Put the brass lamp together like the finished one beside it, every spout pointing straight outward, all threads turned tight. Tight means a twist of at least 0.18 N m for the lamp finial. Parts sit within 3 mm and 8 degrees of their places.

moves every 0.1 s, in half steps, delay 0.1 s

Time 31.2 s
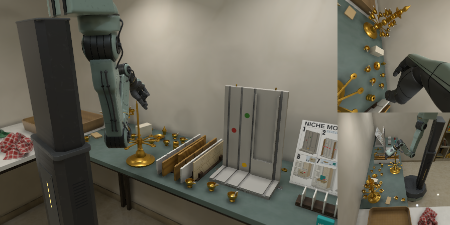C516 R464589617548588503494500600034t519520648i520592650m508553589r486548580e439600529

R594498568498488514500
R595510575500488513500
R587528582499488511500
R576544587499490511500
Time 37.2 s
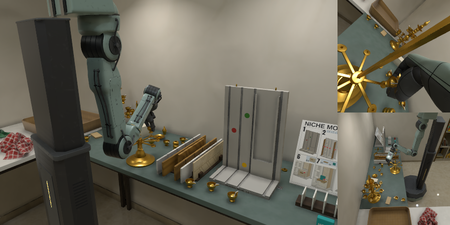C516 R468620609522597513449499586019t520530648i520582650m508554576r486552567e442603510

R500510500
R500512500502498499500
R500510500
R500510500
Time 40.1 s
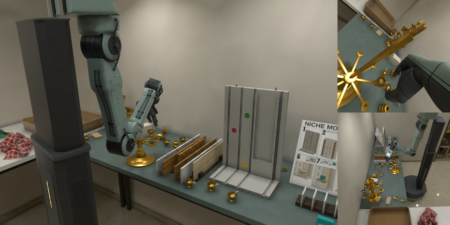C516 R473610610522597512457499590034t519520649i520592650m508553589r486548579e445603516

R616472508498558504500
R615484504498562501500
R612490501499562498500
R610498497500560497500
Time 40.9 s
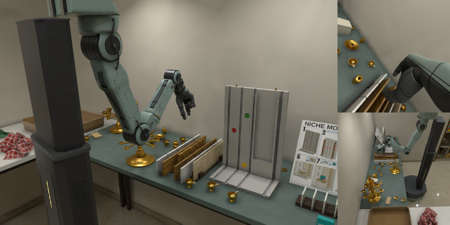C516 R522603609519598491543500590034t519519649i520592650m508553589r486548579e460597530

R596514480496560495500
R594518477496560495500
R594520474496560495500
R591522469496560495500
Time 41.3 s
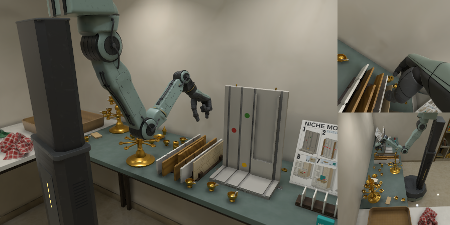C516 R543606604513597481579501561034t519519649i520592650m508553589r486548579e467593536

R587524465496560495500
R583528457495560497500
R583532453496560498500
R578538447498560497500
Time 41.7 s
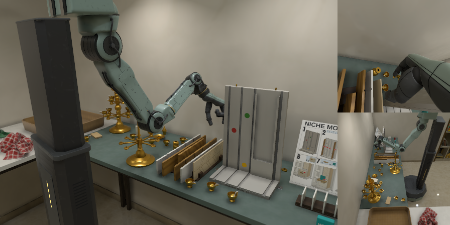C516 R562611596504597474598501519034t519519649i520592650m508553589r486548579e476587542

R573548440498560497500
R565566436499554498500
R553582435499548498500
R536594449500534497500
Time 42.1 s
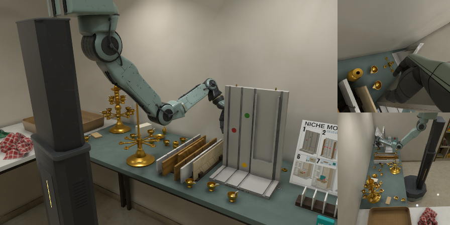C516 R577621583493596474597501475034t519519649i520592650m508553589r486548579e488579545

R518596468502520499500
R505578483502508499500
R499554493
R498530497
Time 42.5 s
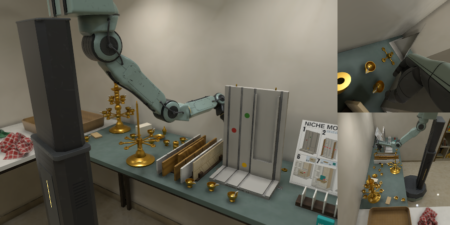C516 R583641575488597477590501457034t519519649i520592650m508553589r486548579e492577544

hold
hold
R516494498500498500500
R535486496498494501500
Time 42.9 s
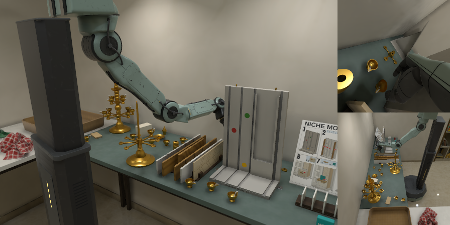C516 R583644574489597477591500458034t519519649i520592650m508553589r486548579e493576544

R553468496496486501500
R560450501494478502500
R537440514491468502500
R503444526491460502500
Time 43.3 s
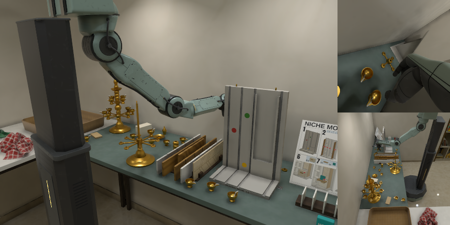C516 R593637574490596473594500467034t519519649i520592650m508553589r486548579e499571545

R471470528496458501500
R455496520500458500500
R449530507504458499500
R448562492510460500500
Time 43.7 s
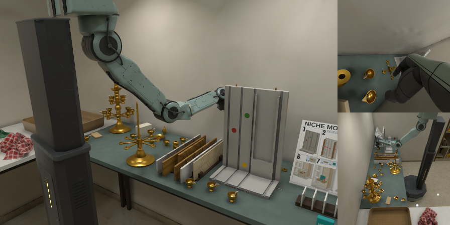C516 R589630579499594467600500498034t519519649i520592650m508553589r486548579e491579542

R458570485511468501500
R474554487508480501500
R488532491504490502500
hold
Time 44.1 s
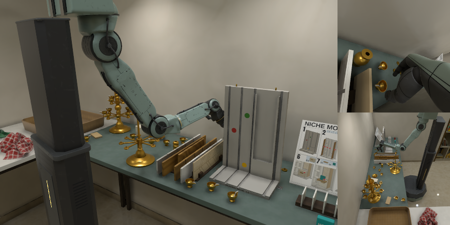C516 R581642577507596474597499522034t519519649i520592650m508553589r486548579e479590531

R500504500
hold
hold
R500506500
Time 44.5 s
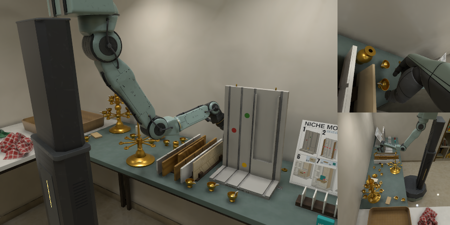C516 R581644577506596474597500524034t519519649i520592650m508553589r486548579e479591530

R500518500
R500528500
R500536500t500502500i499499500
R500536500t500504499i500497499
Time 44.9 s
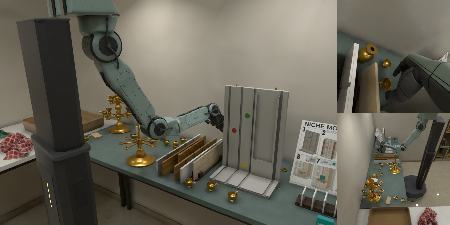C516 R581647577506596474597500524034t519519649i520592650m508553589r486548579e479591530

R500528500t501508499i501493499m500500498r500500498
R500518500t500503500i500496500m500500501r500500501
R500510500t500505500i500495500m500500501r500500501
Rt500506500i500494500
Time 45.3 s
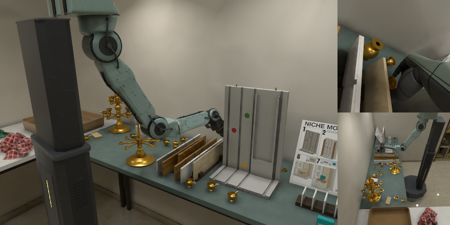C516 R581654577506596474597500524025t520525648i520587650m508553588r486548578e479591530

Rt500510500i501490500
Rt500510500i501489500
Rt500500499i500499500
Rt500504498i500496498m500500498r500500498
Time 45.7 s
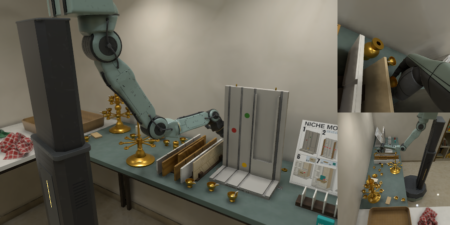C516 R581654577506597475597500524019t520529649i520583651m508553590r486548580e479591530

Rt501508497i501493497m500499496r500500496
Rt501509498i501492498
Rt501510498i501491498m500500496r500500496
Rm500500496r500500497
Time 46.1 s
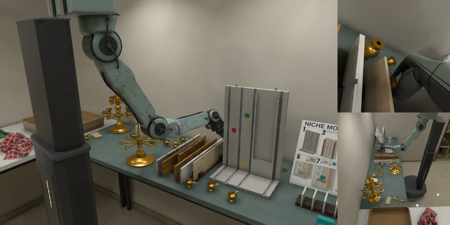C516 R581654577506596474597500524018t520530648i520582649m508552586r486548577e479591530

R500488500m500500496r500500497
R500472500m500500496r500501497
R501450504500498500500
R501432512497496500500t500509499m500500496r500501497
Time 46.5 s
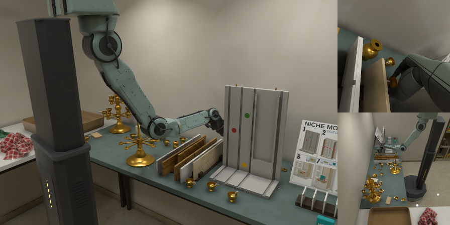C516 R581651577506597475597500524018t520530648i520582649m508552582r486549573e479591530

R499414524496492498500
R491400540493486498500m500501497r500501497
R475394553492478499500
R459396561492474499500
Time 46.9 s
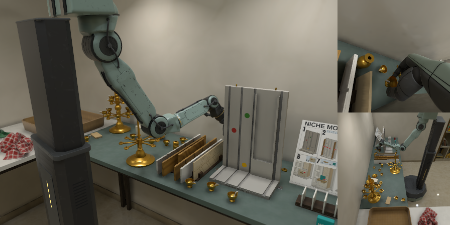C516 R580633582510596472595499530018t520530649i520583649m508552578r486550570e480589533

R441402561493472498500m500501499r500501498
R426412561496472498500
R411424558497470500500
R401434555498470501500
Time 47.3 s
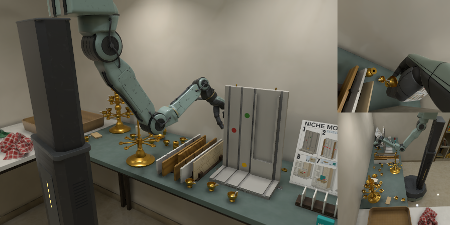C516 R569612595518594471587499549019t519530649i520582649m508554576r486551567e477589538

R394444550498470501500
R388452545500472503500
R381460540500472503500
R378468535500472503500
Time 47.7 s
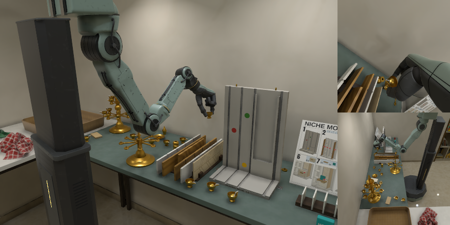C516 R546598607524594475574499568019t519530649i520582649m508554576r486551567e469591541

R375476529501474504500
R372482525502476506500
R370490519499476506500
R370496513499478506500
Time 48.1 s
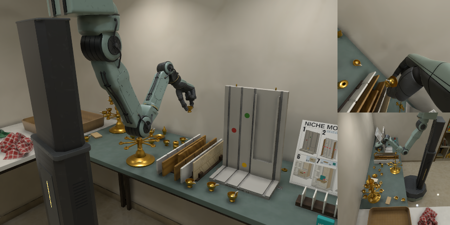C516 R519592614527594481559499581019t519530649i520582649m508554576r486551567e459594541

R371502507502480506500
R370508500502480506500
R371516492501482507500
R372522486501484507500
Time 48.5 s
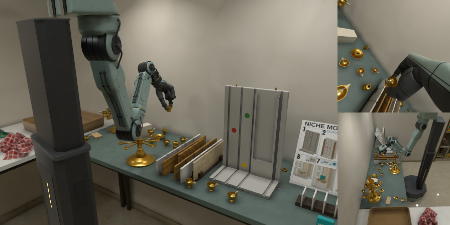C516 R490592616528595487544499590019t519530649i520582649m508554576r486551567e448597536

R373528478501484504500
R375534471501486504500
R381540462499490506500
R388548451499492506500
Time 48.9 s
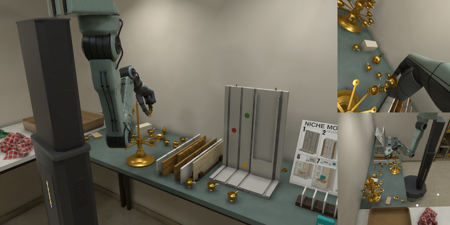C516 R463598612527596491534499594019t519530649i520582649m508554576r486551567e439601526

R396556442
R404560433
R420560428500502503500
R439558429500504503500
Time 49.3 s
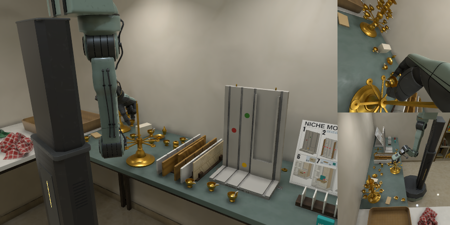C516 R439609600526596492530500595019t519530649i520582649m508554576r486551567e436604508

R460550440498504501500
R479538458498504501500
R491522476
R497510490498502501500
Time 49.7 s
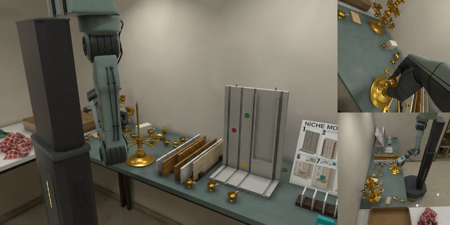C516 R429619588525596492533499594019t519530649i520582649m508554576r486551567e441604494

R499502498
hold
hold
R500502500500498500500
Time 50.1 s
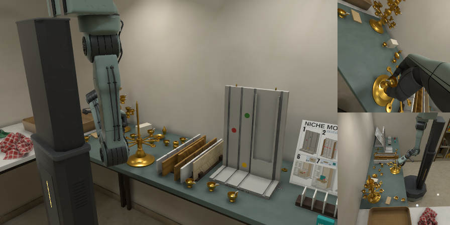C516 R429620586525596491534500594019t519530649i520582649m508554576r486551567e442603493

R499506498501494502500
R500510497504492502500
R502510499504492502500
R500508500503494500500
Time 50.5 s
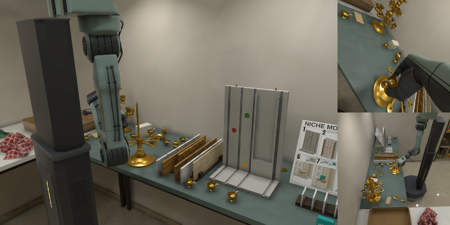C516 R429622586524597493530499595019t519530649i520582649m508554576r486551567e443603490

R500510500
R500510500500498500500t502509498
R500510500
R500510500
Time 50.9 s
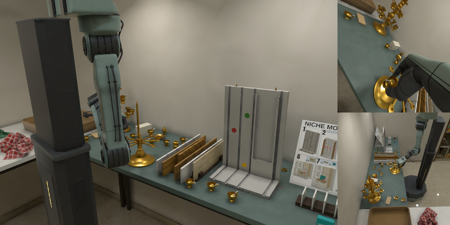C516 R429624586524597495527498596019t519530649i520582649m508554576r486551567e444603488

R500510500
R500506500
hold
hold
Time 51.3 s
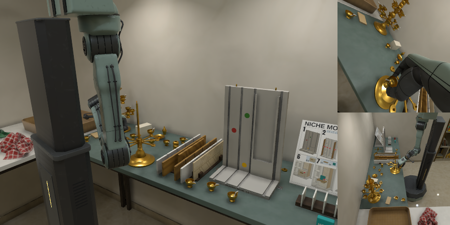C516 R429626586524597495527498596019t520530648i520582649m508554576r486551567e444603487

Rt500506499i501494499
R500498500t500502500i500498500
Rt500499500i500501500
hold
Rt500499500i500501500
Rt500499500i500501500
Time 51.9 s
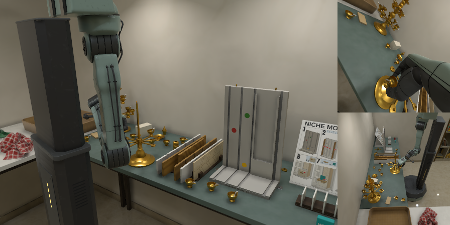C516 R429626586524597495527498596021t520529649i520584650m508554576r486551567e444603487

Rt500497500i500503500
Rt500494500i500506500m500499504r500498504
Ri500505500m500498508r500497507
Rm500498509r500498509
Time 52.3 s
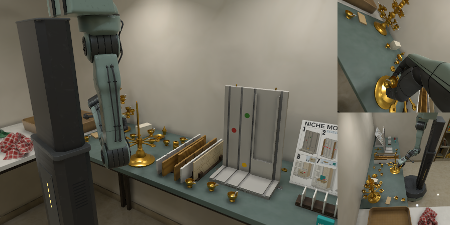C516 R429626586524597495527498596025t520526649i520587650m508554577r486551568e444603487

R502496499m500500507r500499507
R502484499t500497500i500502500m500501506r500500506
R500468500
R500454503
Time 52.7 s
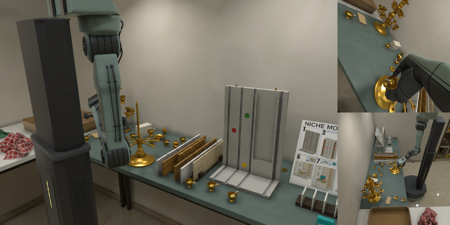C516 R429623586524597495527498596031t520522649i520591650m508553588r486548578e444603488

R503446510500502500500i500501500
R515442532500506500500
R529442553498508501500
R550446570500512503500
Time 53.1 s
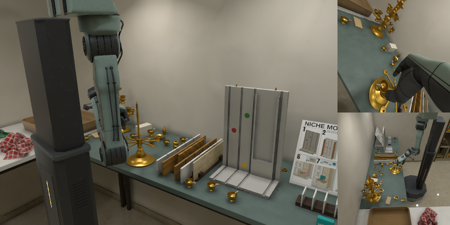C516 R430613589524597495529498596033t520520649i520592650m508553589r486548579e440604496

R569452578502516506500
R584464568505518509500
R596474557506518511500
R604486545506518511500
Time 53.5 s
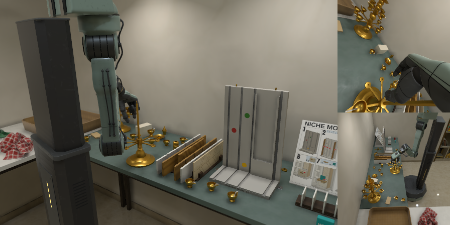C516 R445602605518598493539499592033t520520649i520592650m508553589r486548579e436603515

R610498536507520512500
R613512533508520514500
R616524531509520511500
R613534531507518509500
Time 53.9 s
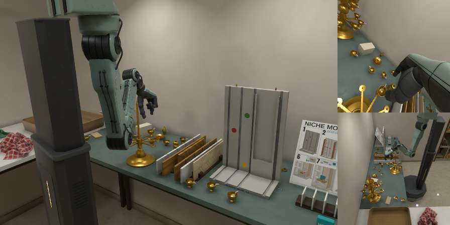C516 R468602613507600496552500585033t520520649i520592650m508553589r486549579e442601524

R608542534509518508500
R602550539508518507500
R596558547505516503500
R589566555504514502500
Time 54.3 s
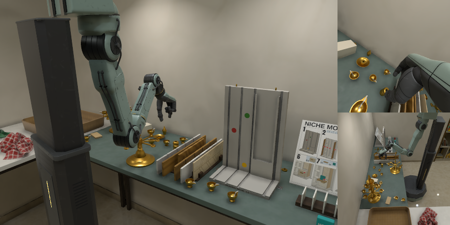C516 R492610621499600500563501577033t520520649i520592650m508553589r486549579e449599528

R578570561503512500500
R565572563502512499500
R552576566502510496500
R537578563501508494500
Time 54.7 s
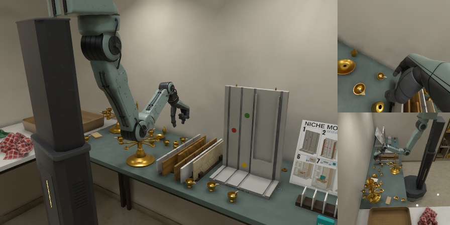C516 R512626636497600501571502570033t520520649i520592650m508553589r486549579e458594539

R523576555499506496500
R509564541500504497500
R500550523502502496500
R493532508
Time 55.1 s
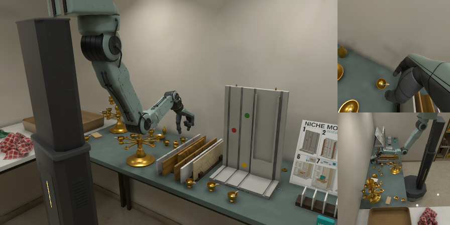C516 R517640646499600499574502568033t520520649i520592650m508553589r486549579e460591546

hold
R496504501
R498502501
hold
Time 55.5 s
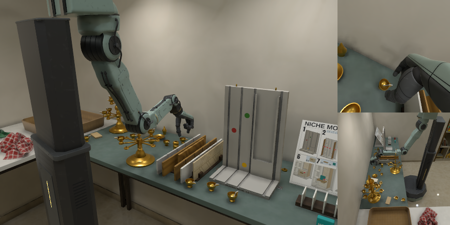C516 R517644647500600500574500567033t520520649i520592650m508553589r486549579e460591546

hold
R497510502
R495522504
R494534505
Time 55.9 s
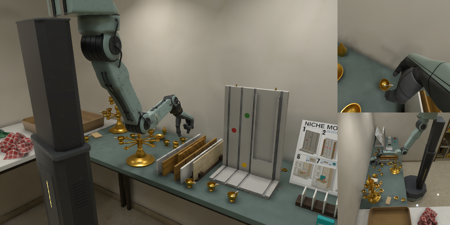C516 R516645647500600500574500567033t520520649i520592650m508553589r486549579e459591546

R494538505t500501500i500499500
R494534505t500503500i500498500
R497524505t500507499i500494499m500499497r500500498
R498514504t500503500i500498500m500500501r500500501
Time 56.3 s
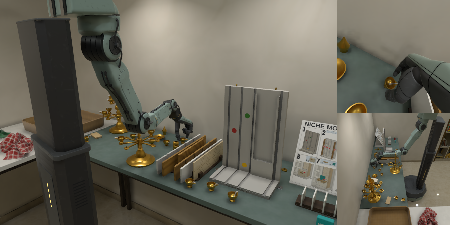C516 R515652648500600500574500568032t520521649i520592650m508553589r486549579e459591547

R498506501t500504500i500496500r500500501
Rt499506501i500495501
Rt500509500i501491500
Rt500511500i501489500
